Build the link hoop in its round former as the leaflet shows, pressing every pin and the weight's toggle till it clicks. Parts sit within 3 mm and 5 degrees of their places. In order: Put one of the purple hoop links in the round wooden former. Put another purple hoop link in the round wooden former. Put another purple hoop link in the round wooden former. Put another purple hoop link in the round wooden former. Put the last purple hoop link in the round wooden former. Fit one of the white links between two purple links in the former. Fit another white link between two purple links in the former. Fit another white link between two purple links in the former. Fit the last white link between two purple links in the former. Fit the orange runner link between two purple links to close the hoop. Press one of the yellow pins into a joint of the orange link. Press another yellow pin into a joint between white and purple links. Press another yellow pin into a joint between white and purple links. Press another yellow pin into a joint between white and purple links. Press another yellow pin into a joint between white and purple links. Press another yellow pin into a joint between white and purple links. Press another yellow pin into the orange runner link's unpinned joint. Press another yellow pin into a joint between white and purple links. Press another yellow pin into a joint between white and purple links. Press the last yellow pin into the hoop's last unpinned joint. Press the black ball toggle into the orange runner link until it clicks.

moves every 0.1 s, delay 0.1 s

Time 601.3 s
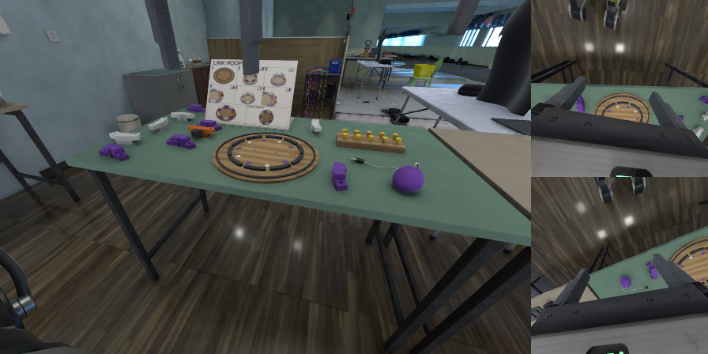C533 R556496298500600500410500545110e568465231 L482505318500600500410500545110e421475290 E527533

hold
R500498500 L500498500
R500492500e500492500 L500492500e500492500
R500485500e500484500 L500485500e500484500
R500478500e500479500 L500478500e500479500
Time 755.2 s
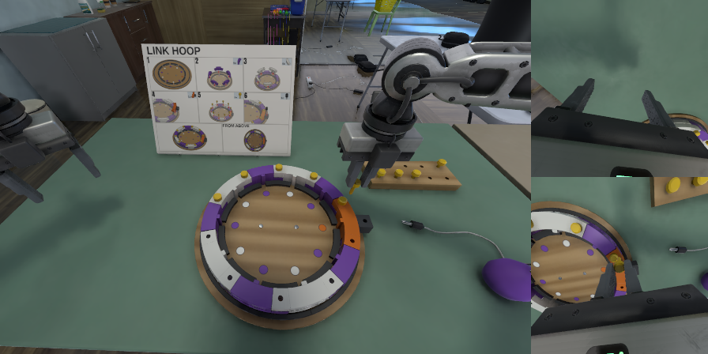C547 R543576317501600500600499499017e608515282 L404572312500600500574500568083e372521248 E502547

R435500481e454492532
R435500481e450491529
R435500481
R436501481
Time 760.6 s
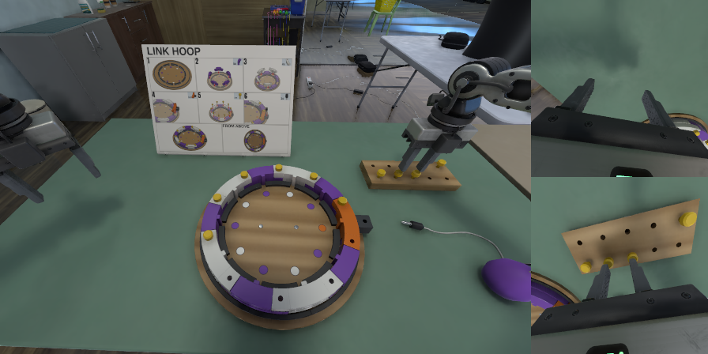C547 R595587342500600500600500498034e616521274 L404572312501600500574500568083e371521248 E502547

R553500520
R543500517
R531500513
R522500509
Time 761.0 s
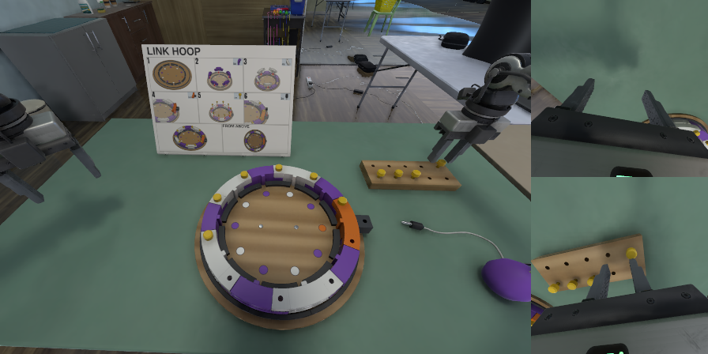C547 R617587350499600500600501498034e613523278 L404572312500600500574500568083e371521248 E502547

R512500505
hold
hold
hold
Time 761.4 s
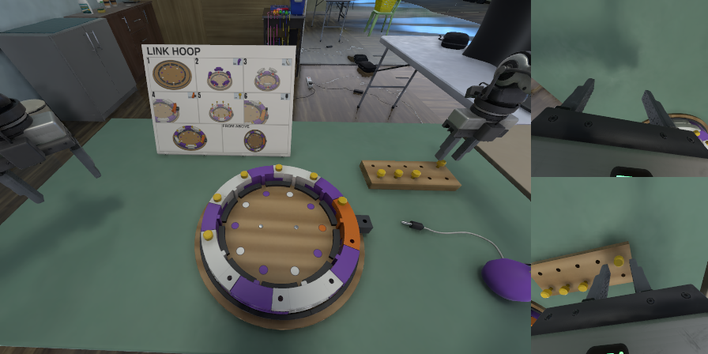C547 R620587351500600500600500499034e612524280 L404572312501600500574500568083e372521248 E502547

R499509501
R499517501499500500500
R499515501
R500507501500500500466
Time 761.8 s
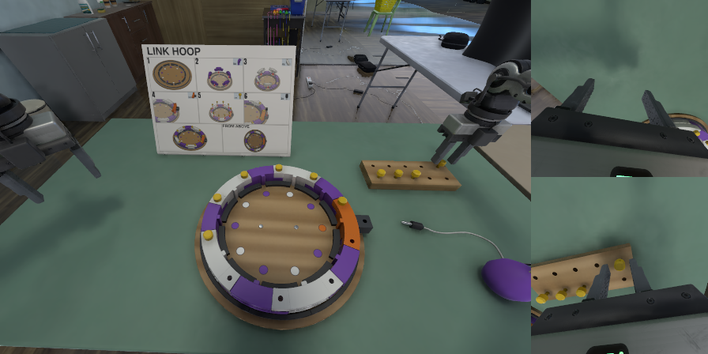C547 R620592351500600500600500498034e611525281 L404572312500600500574500568083e371521248 E502547

hold
R500501500
hold
R500499500
R500491500
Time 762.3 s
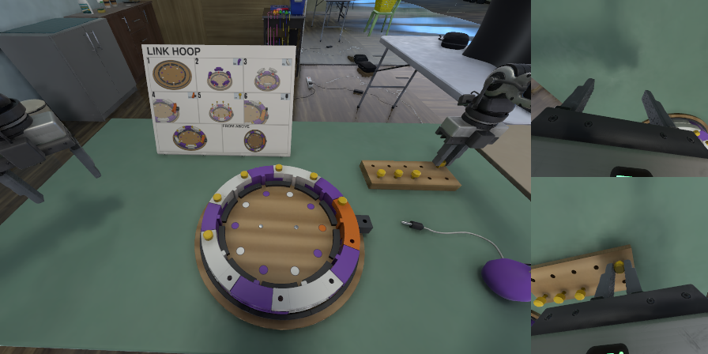C547 R620593352500600500600500499017e611526281 L404572312500600500574500568083e372521248 E502547

R499481500
R495470497
R489465492
R476475482
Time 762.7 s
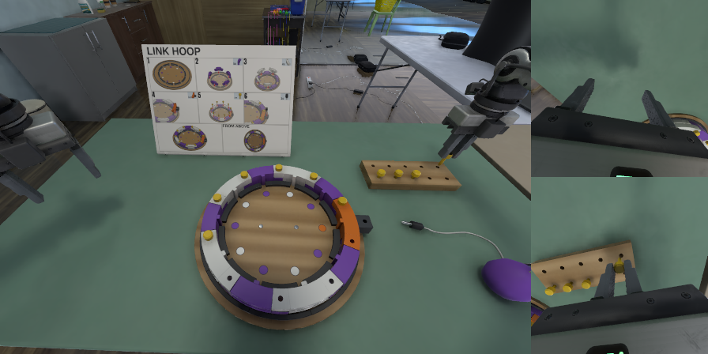C547 R619583351500600500600500499017e612523280 L404572312500600500574500568083e371521248 E502547

R463489473
R454497466e516493475
R449499463
R447500461
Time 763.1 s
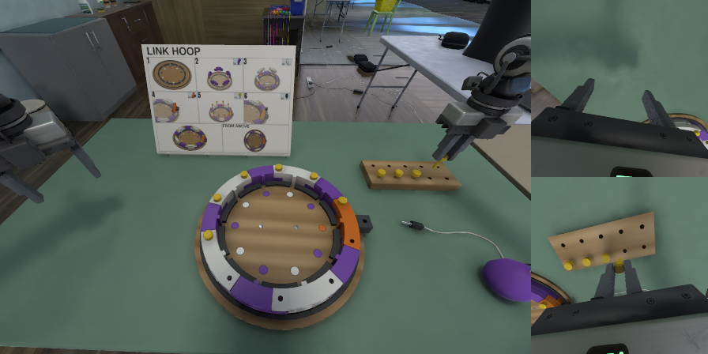C547 R603578339501600501600499499017e619518270 L404572312501600500574500568083e371521248 E502547

R447501461
R446501461
R446500461
R447500461
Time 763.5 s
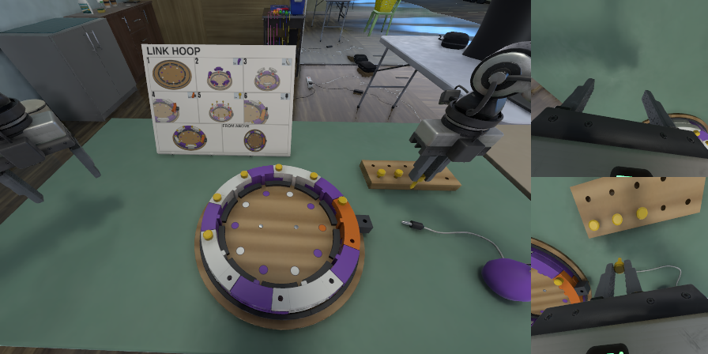C547 R580578322501600501600499499017e622518263 L404572312501600500574500568083e372521248 E502547

R447501461e493492510
R446501462
R447500462
R452501465
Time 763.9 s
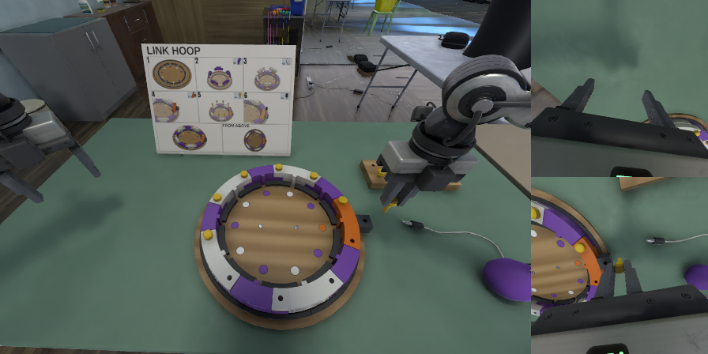C547 R558578306501600501600499499017e620515267 L404572312500600500574500568083e372521248 E502547

R460501471
R471504479
R482507487
R492506494
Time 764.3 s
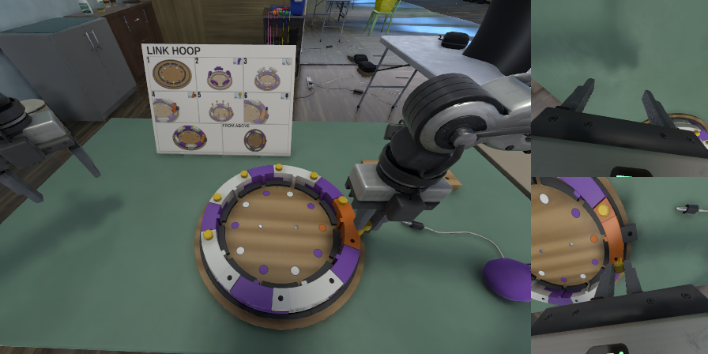C547 R543579295500600500600500499017e613513276 L404572312500600500574500568083e372521248 E502547

R497503498
hold
hold
R500502501
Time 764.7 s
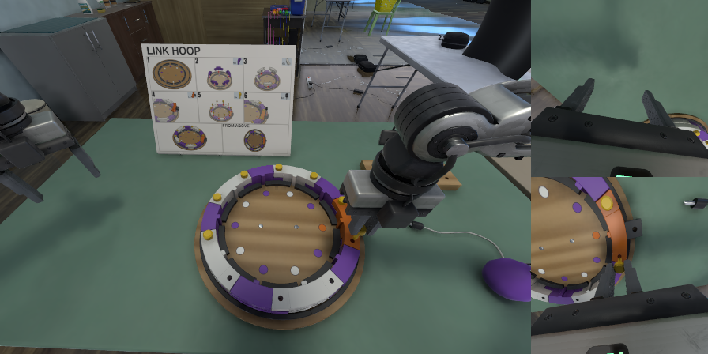C547 R542580294500600500600500499017e612513278 L404572312500600500574500568083e372521248 E502547

R500506502
R500512501
R500517500
R500519500
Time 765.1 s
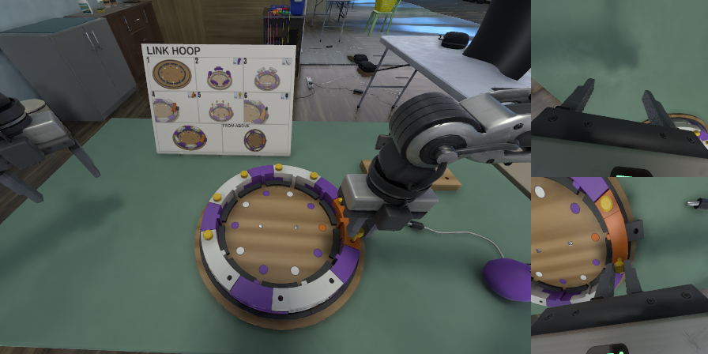C547 R542583294500600500600500498017e611514279 L404572312501600500574500568083e372521248 E502547

R500517500
R500517500e497504504
R500517500e497504504
R500513500
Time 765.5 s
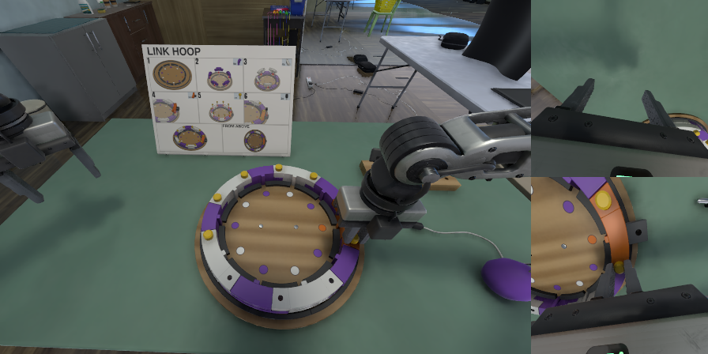C547 R542590294500600500600500499017e611518280 L404572312501600500574500568083e372521248 E502547

hold
hold
R500503500
R500500501499500500517
R500499500
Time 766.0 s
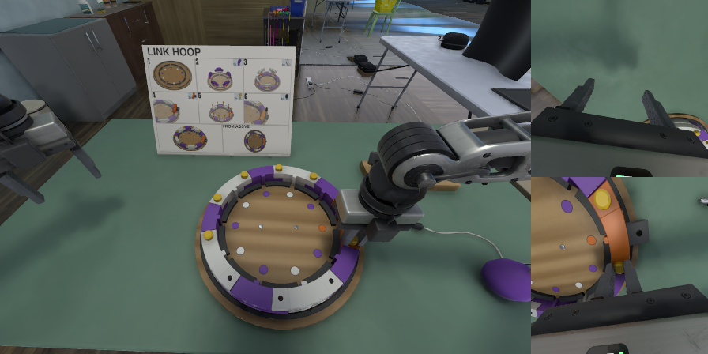C547 R542591294500600500600500499017e611518280 L404573312501600500574500568083e372521248 E502547

R500499500
hold
R500498501
R501491503
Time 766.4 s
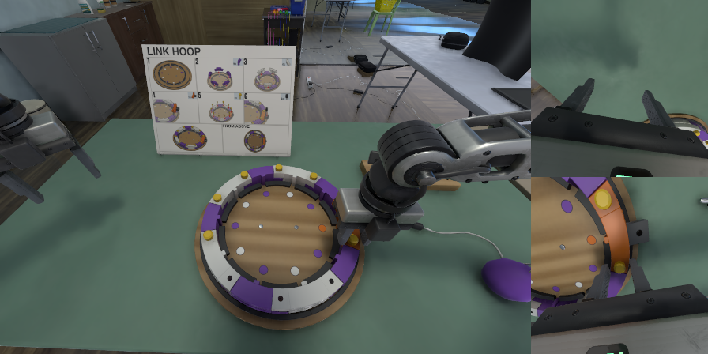C547 R542590294500600500600500499034e611518280 L404572312501600500574500568083e372521248 E502547

R504484509
R513485527
R523491545
R529494556500499500500
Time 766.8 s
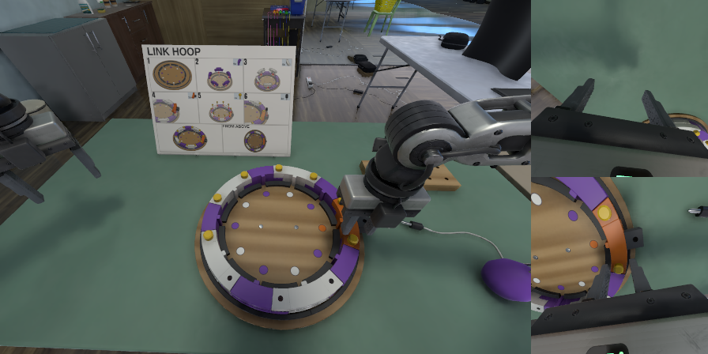C547 R546585302500600500600500499034e613516278 L404572312501600500574500568083e372521248 E502547

R531493560
R531492562e493496507
R531493562
R531493562
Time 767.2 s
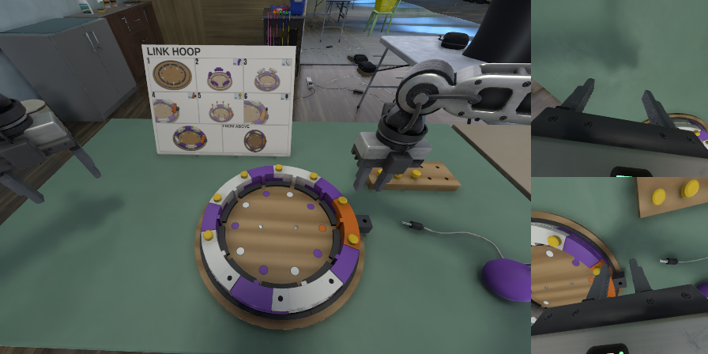C547 R559582328500600499600500499034e610515280 L404572312500600500574500568083e371521248 E502547

R530493561501499499500
R527494554
R523495546
R516496534
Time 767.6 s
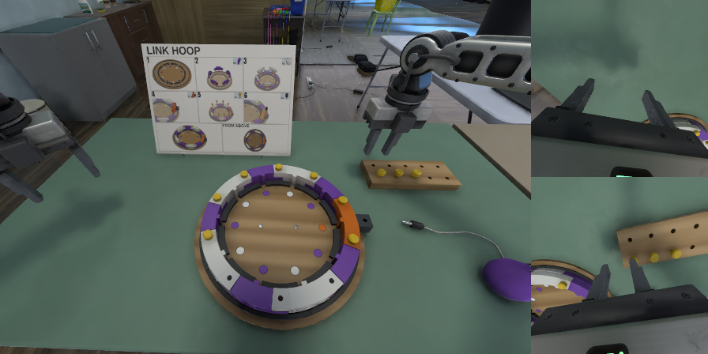C547 R571579352500600499600500500034e602517289 L404572312500600500574500568083e372521248 E502547

R510497522501499500500
R505499511
hold
hold
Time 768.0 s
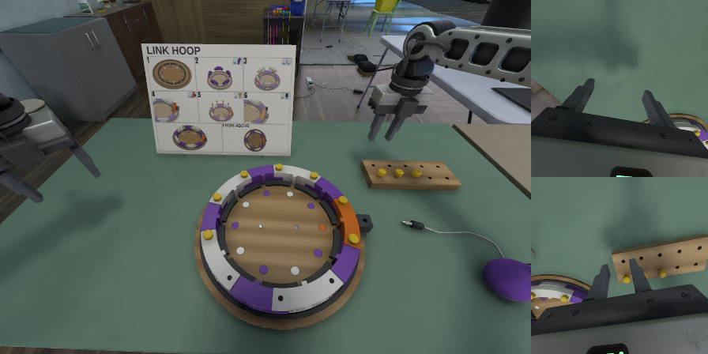C547 R575578360500600500600500501034e598518292 L404572312500600500574500568083e372521248 E502547

hold
B499500500
B490500500
B475500500
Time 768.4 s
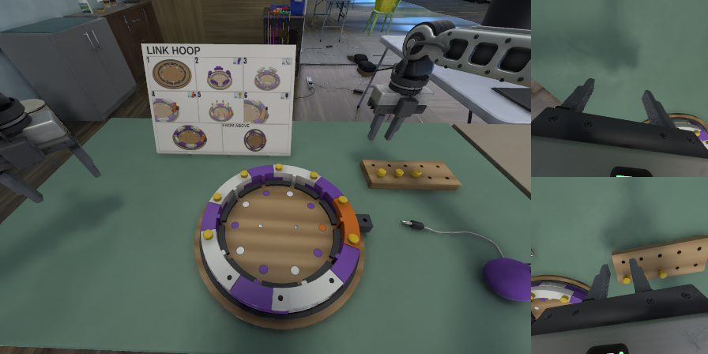C547 R575578360500600500600500501034e598518291 L404572312500600500574500568083e372521247 E502547

L500499498500500500500 B461500500
B457500500
R500500500 B464500500
B481500500
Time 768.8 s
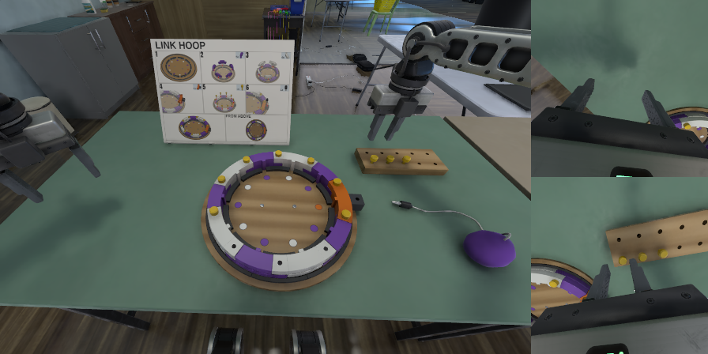C547 R575577360500600500600500501034e598518294 L404572312500600500574500568083e372521251 E502547

hold
hold
hold
hold
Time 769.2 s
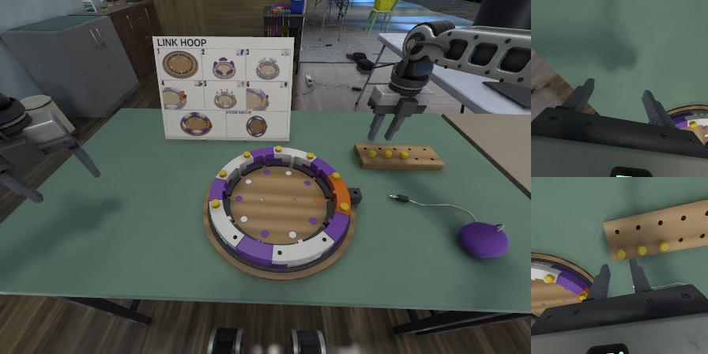C547 R575578360500600500600500501034e598518291 L404572312500600500574500568083e372521248 E502547

hold
hold
R500510500
R500520500
R500523500
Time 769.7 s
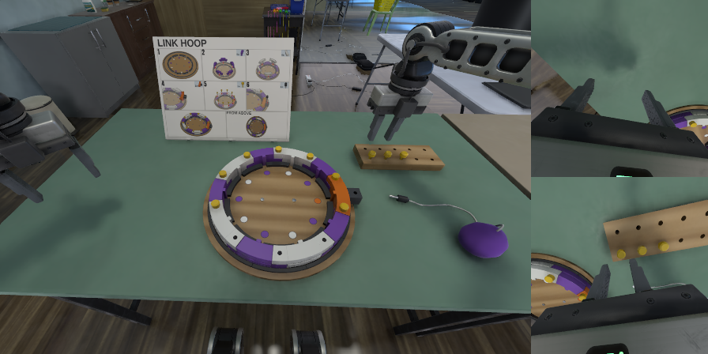C547 R575579360500600500600500501034e598518292 L404572312501600500574500568083e372521248 E502547

R500519500
R500511500
hold
R500500500
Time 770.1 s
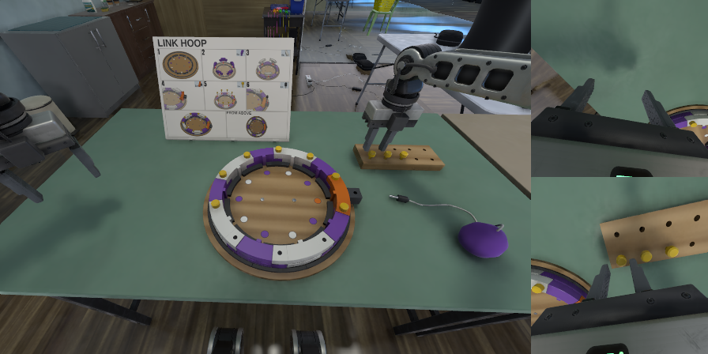C547 R575587360500600500600500501034e598522292 L404572312500600500574500568083e372521248 E502547

hold
R500501500
R502508500
R504515500500501500500
R503514500
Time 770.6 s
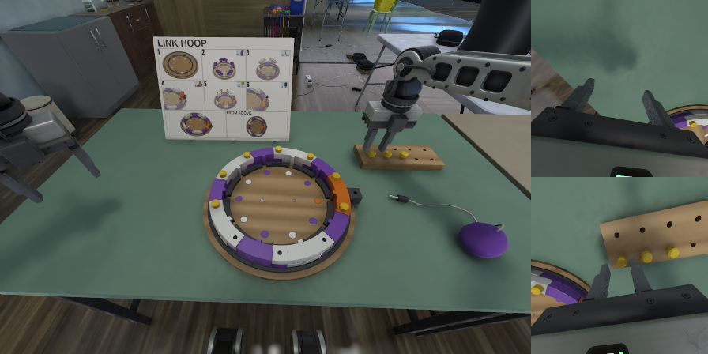C547 R575588360500600500600500501034e598523292 L404572312500600500574500568083e372521248 E502547

R501507500500500500466
R500502500
hold
hold
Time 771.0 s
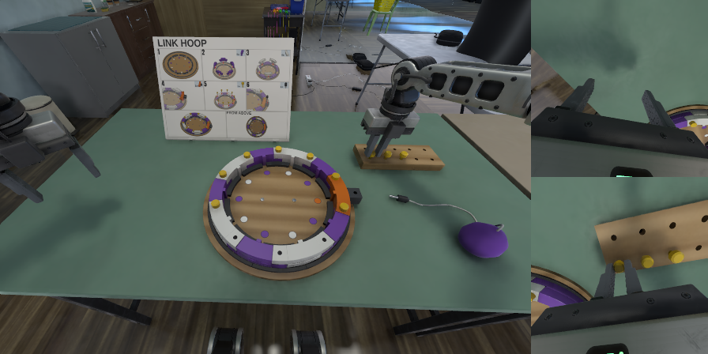C547 R576592360500600500600500501017e598524292 L404572312500600500574500568083e372521248 E502547

R500499500
R500491500
R499480499
R496468497
R490463493
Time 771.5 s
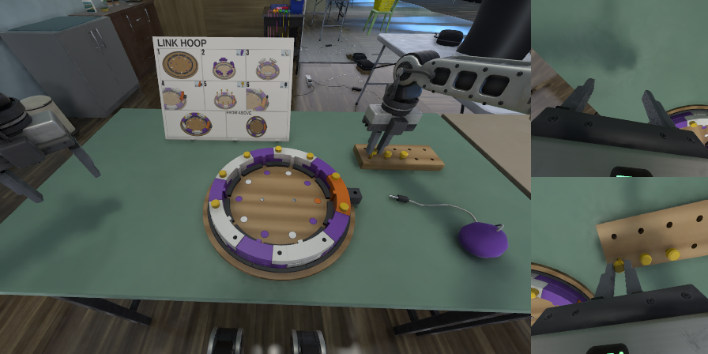C547 R575586360500600500600500501017e599521291 L404572312500600500574500568083e372521248 E502547

R474471483
R458483471
R449493464
R446498462e497489500
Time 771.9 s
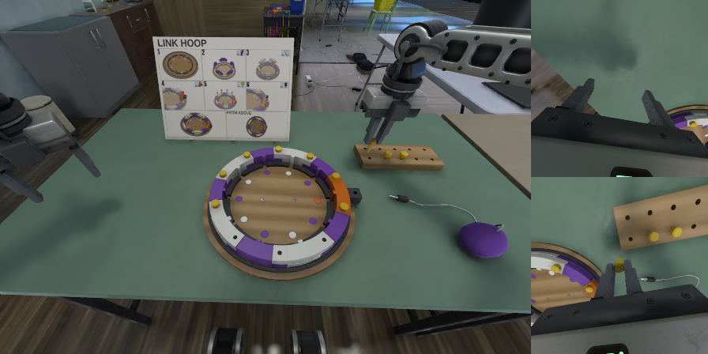C547 R565576353500600500600500501017e600516290 L404572312500600500574500568083e372521248 E502547

R444501461
R444501461
R444500461
R444500461
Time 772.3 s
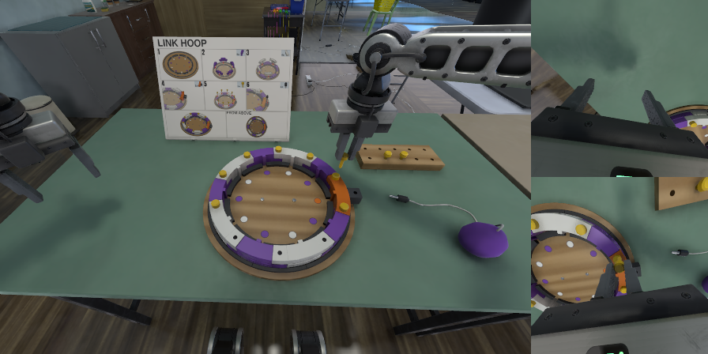C547 R542576336500600501600500501017e598512291 L404572312500600500574500568083e372521248 E502547

R444500461
R444500462
R445500462
R445500462e457492514
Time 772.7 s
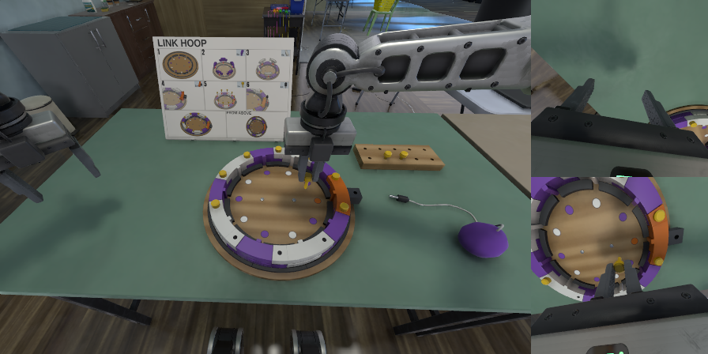C547 R518576319500600500600500501017e586510297 L404572312500600500574500568083e372521248 E502547

R445500462e452492512
R447500462e450495510
R453501467e453496506
R462503473e461499503
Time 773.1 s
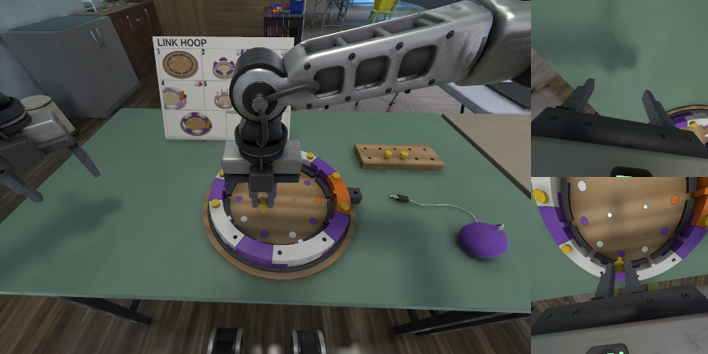C547 R496576303500600500600500501017e566507302 L404572312500600500574500568083e372521248 E502547

R476508484
R489512493
R498510498
hold
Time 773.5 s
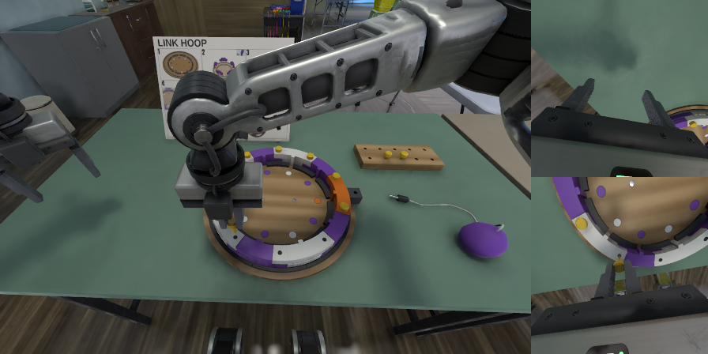C547 R484579295500600500600500500017e554508303 L404572312500600500574500568083e372521248 E502547

R500500500
hold
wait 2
R501503500
R501507500
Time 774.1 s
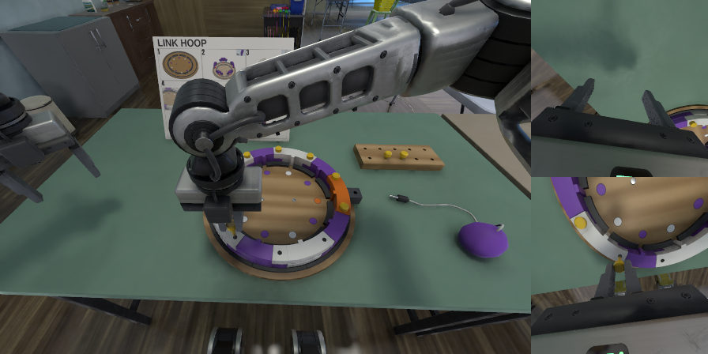C547 R484580295500600500600500501017e554508303 L404572312500600500574500568083e372521248 E502547

R501513500
R500518500
R500519500
R500517500
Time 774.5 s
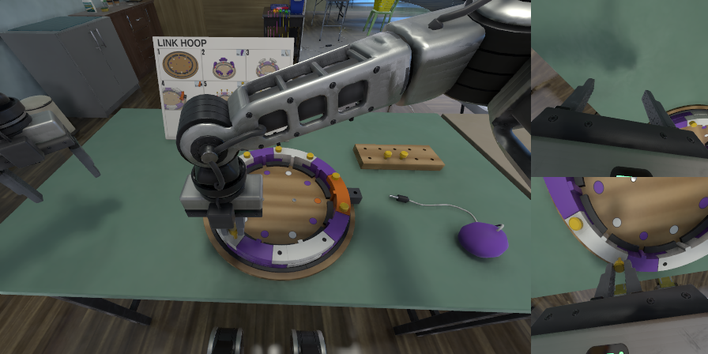C547 R484585295500600500600500501017e554511304 L404572312500600500574500568083e372521248 E502547

R500517500
R500518500
R500514500
hold
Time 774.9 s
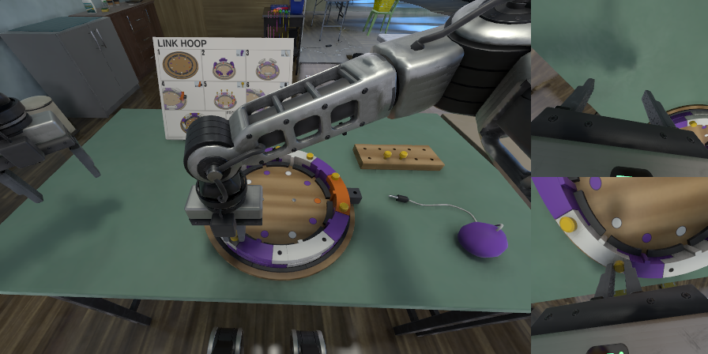C547 R484590295500600500600500501017e553514304 L404572312500600500574500568083e371521248 E502547

hold
R500504500
R500500500499500500517
R500499500
hold
